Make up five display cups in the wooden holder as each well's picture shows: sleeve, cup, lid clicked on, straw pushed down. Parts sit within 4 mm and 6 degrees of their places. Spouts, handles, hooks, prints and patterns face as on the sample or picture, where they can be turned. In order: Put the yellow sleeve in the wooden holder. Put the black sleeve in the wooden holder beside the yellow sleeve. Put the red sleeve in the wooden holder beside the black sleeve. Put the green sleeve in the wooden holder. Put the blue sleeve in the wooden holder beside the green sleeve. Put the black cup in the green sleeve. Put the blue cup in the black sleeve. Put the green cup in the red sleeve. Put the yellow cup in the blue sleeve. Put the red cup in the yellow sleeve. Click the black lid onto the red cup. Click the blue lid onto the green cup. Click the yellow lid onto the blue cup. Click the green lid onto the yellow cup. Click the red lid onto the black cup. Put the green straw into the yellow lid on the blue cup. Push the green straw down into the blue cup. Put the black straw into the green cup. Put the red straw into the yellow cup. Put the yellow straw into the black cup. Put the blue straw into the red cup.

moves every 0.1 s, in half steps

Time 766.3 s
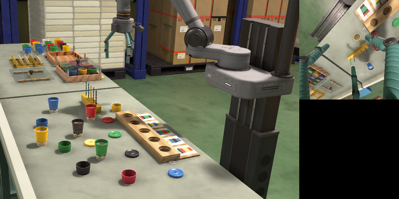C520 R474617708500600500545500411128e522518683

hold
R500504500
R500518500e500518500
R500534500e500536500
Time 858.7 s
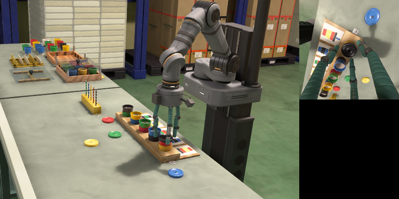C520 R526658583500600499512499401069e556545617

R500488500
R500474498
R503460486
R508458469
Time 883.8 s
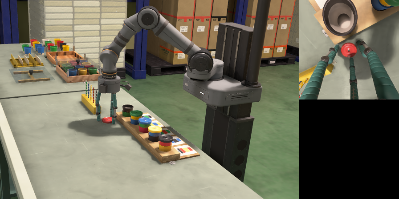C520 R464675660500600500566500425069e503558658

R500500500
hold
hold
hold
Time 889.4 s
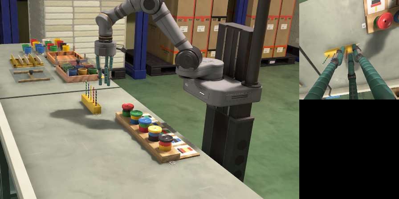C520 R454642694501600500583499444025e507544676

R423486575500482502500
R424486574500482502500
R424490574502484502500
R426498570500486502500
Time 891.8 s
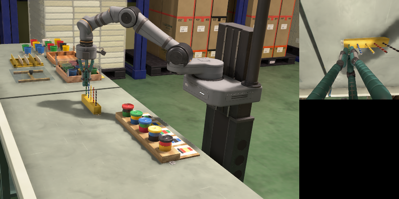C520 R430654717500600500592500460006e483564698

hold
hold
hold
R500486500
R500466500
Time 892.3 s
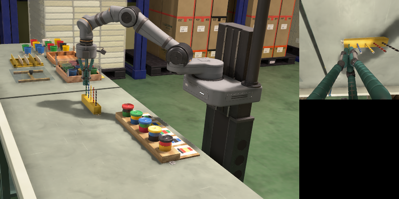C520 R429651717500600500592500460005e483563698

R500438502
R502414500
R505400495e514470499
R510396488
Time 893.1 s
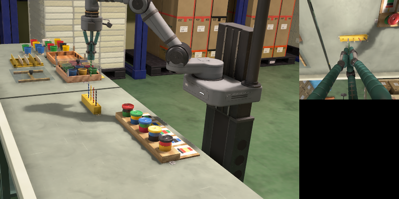C520 R438616706499600500592501460005e494547692

R564492414
R567506411
R567510413
R564510414
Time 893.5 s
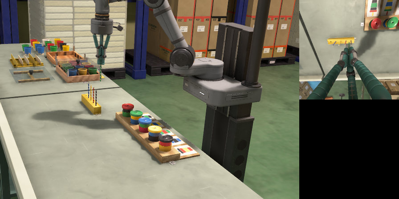C520 R453617687499600500592501460005e509538677

R564510414e560480438
R564510414
R565510412
R564510414
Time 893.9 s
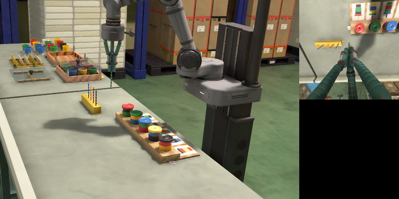C520 R467619667499600500592501460005e523533664

R564510416
R564510416
R564510414
R564510414
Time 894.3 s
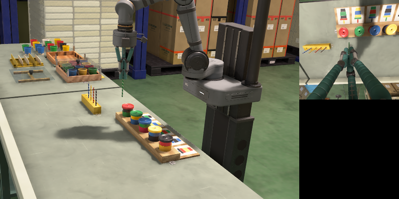C520 R481621649499600500592501460005e536531655

R564510414
R564510414
R564510414
R564508414
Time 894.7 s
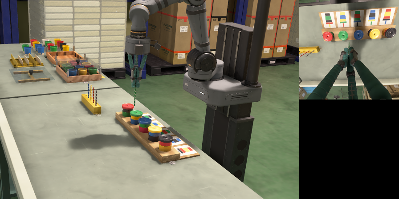C520 R496624630500600500592501460005e547530648

R564510414
R564512414
R564514416e535506466
R559518421
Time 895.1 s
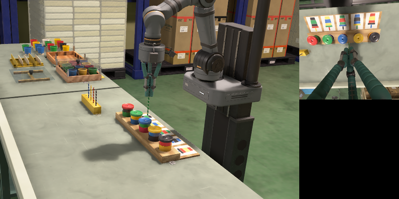C520 R510627611500600501592500460005e555530641

R548522436
R533526455
R516524479
R505516493
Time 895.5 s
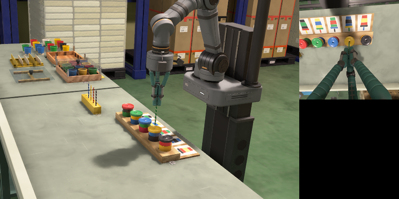C520 R516632603500600501592500460005e557532636

R502508498
R500502500
hold
hold
R500506500
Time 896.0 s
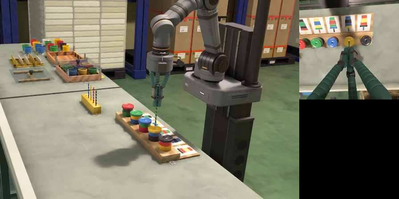C520 R516632603500600500592500460005e557532636

R500514500
R500516502
R500518502
R500522500
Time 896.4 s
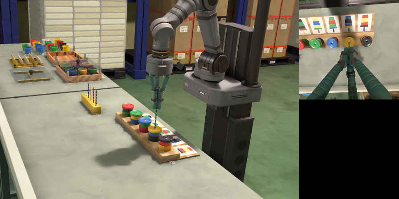C520 R516636603500600500592500460005e556532635

R500528500
R500540500
R498552500
R500556500
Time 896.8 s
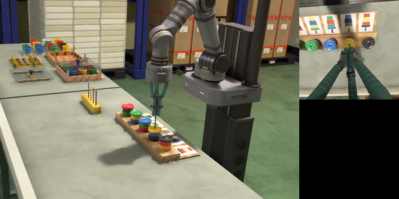C520 R516644603500600500592500460006e553534632

R500554498
R502542500
R500528500
R500518500
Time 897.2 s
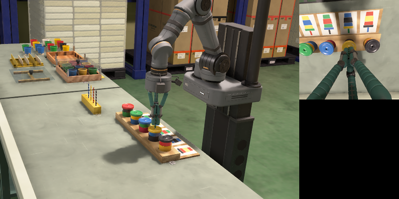C520 R516653603500600500592500460005e549537629

R500512500498500500511
hold
hold
hold
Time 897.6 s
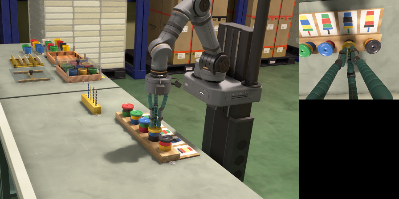C520 R516654603500600499592499460017e548538628

hold
hold
R500490500500500502503
R500476500
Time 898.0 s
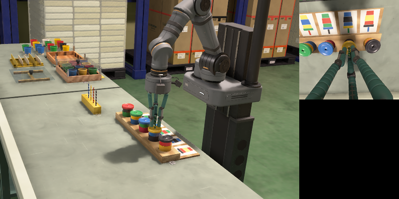C520 R516653603499600499592500460018e549537629

R502454500
R498438500
R496436501
R491448504502500498500
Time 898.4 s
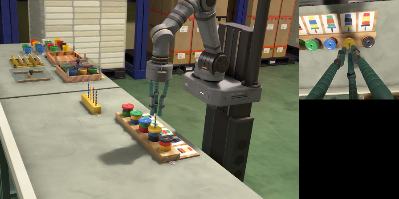C520 R516640603499600499592501460020e554533634

R482476507
R478504508
R484516507
R493514503
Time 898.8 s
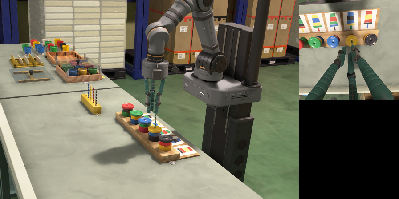C520 R512640605500600500592500460020e552533634

R500512500
R500514500
R500518500
R500518500
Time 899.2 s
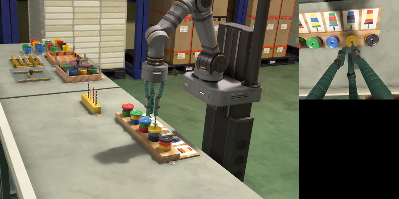C520 R512643605500600500592500460020e550534633

R500516500
R500512500
R500508500
hold
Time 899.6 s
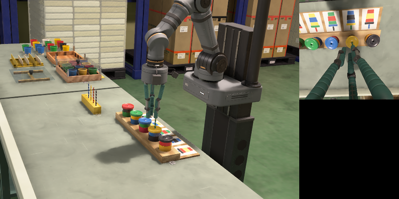C520 R512645605500600500592500460020e549535632

hold
R498490502
R492480509
R476474530500502500500
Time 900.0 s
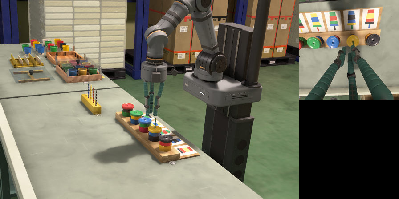C520 R511642606500600500592500460020e550534634

R458476553500506500500
R443482569500510500500
R435490576500510500497
R435494578500510500500e462504528
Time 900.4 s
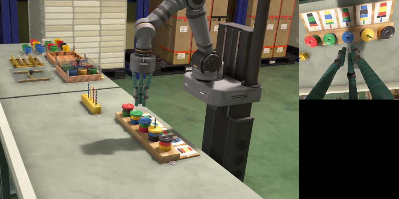C520 R498638621500600499589500454017e545533641

R435498578500510500500
R437498578502510500500
R435498580502510500500
R435498580500510500500
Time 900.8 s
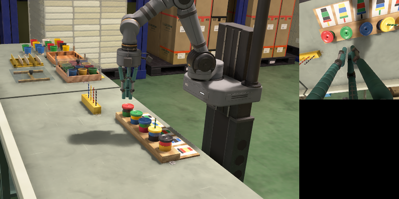C520 R484638639500600499585500447017e535534648

R437498578500510500500
R435498578502510500500
R435498578502510500500
R435498580500510502500
